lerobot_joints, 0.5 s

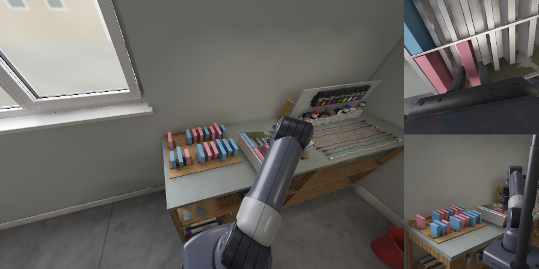R joints 48 61 49 1 69 -49, 468 -456 113, 1 1 -100, 0 -100 -1, 31. Torso joints 576. Base. Camera 23 130 760, 73 -20 -65, -26 -97 0
{"j1.pos": 48.4, "j2.pos": 61.4, "j3.pos": 48.9, "j4.pos": 0.8, "j5.pos": 69.4, "j6.pos": -48.8, "grip.pos": 28, "t1.pos": 575.7, "forward.pos": 0.0, "left.pos": 0.0, "turn_left.pos": 0.0}

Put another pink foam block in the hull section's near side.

{"j1.pos": 47.1, "j2.pos": 58.2, "j3.pos": 49.8, "j4.pos": 0.7, "j5.pos": 71.9, "j6.pos": -49.0, "grip.pos": 32, "t1.pos": 575.7, "forward.pos": 0.0, "left.pos": 0.1, "turn_left.pos": 0.0}
